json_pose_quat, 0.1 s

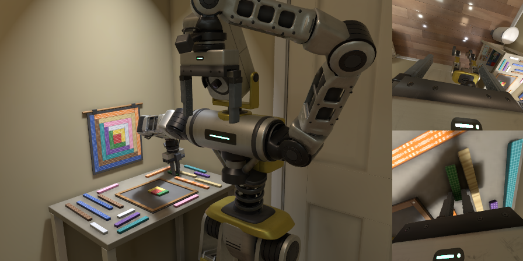R -280 -632 19, -10 1 -99, -99 8 10, 19. L 359 184 510, 0 0 -100, 0 -100 0, 110. Base. Camera 851 624 628, -70 -68 -22, -69 72 -3
{"right": {"position": [-0.280, -0.632, 0.019], "rotation": [0.036, 0.678, -0.733, -0.038], "gripper": 0.019}, "left": {"position": [0.359, 0.184, 0.510], "rotation": [0.000, 1.000, 0.000, 0.000], "gripper": 0.110}, "base": [0.000, 0.000, 0.000]}

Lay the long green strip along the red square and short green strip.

{"right": {"position": [-0.278, -0.631, 0.039], "rotation": [0.036, 0.679, -0.732, -0.038], "gripper": 0.000}}
